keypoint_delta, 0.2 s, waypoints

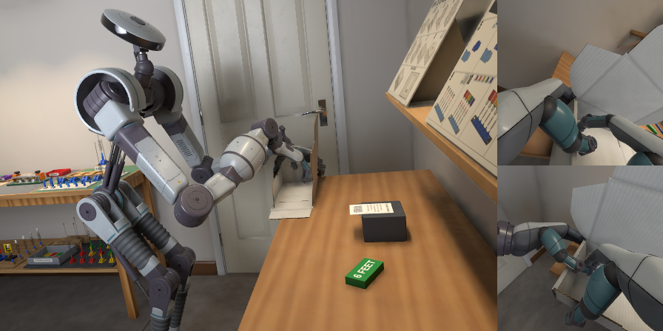R 116 455 1650, -14 93 33, 98 18 -9, 98, tips 22 -1 153, 28 117 154, 6 118 155. L 188 435 1653, -14 38 -92, -98 -21 6, 82, tips 31 -10 153, 30 -111 155, 6 -115 154. Base. Camera 495, -3 23 97, 99 13 0

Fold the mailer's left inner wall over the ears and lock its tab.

R501503505500501493492499508t500501500i504499500m500500501 L496510496513502500484494500t491498500i500502500m500504500 B500500500
